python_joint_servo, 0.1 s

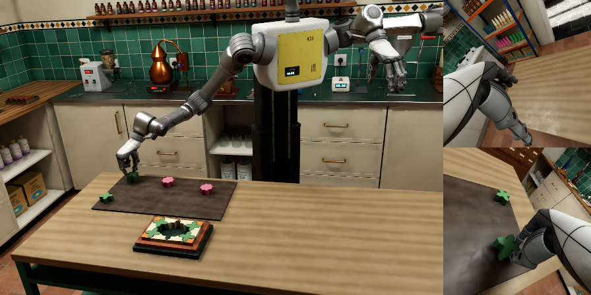R joints -40 22 49 104 26 -60 33, 38 -781 883, 0 0 -100, 27 -96 0, 1, tips 17 39 134, 17 65 135, 7 47 75, -11 43 66. L joints 89 49 -67 131 64 -97 98, 565 46 1263, 0 0 -100, -100 0 0, 104, tips 9 10 133, 25 -112 135, 6 -113 135, -11 -113 131. Torso joints 856. Base. Camera 1588 -875 1631, -87 29 -40, 34 94 -7
right.servo_j([-0.706, 0.390, 0.851, 1.817, 0.450, -1.042, 0.572])
right.gripper.move(0.001)
right.move_thumb(0.017, 0.039, 0.134)
right.move_index(0.017, 0.065, 0.135)
right.move_middle(0.007, 0.047, 0.075)
right.move_ring(-0.011, 0.043, 0.066)
left.servo_j([1.545, 0.861, -1.172, 2.288, 1.121, -1.685, 1.711])
left.gripper.move(0.104)
left.move_thumb(0.009, 0.010, 0.133)
left.move_index(0.025, -0.112, 0.135)
left.move_middle(0.006, -0.113, 0.135)
left.move_ring(-0.011, -0.113, 0.131)
torso.move(0.856)
base.move(0.000, 0.000, 0.000)

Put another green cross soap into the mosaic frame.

right.servo_j([-0.677, 0.407, 0.855, 1.881, 0.404, -1.149, 0.649])
right.gripper.move(0.000)
right.move_thumb(0.018, 0.056, 0.128)
right.move_index(0.020, 0.047, 0.129)
right.move_middle(0.007, 0.047, 0.072)
right.move_ring(-0.011, 0.044, 0.063)
left.servo_j([1.544, 0.861, -1.173, 2.286, 1.120, -1.683, 1.709])
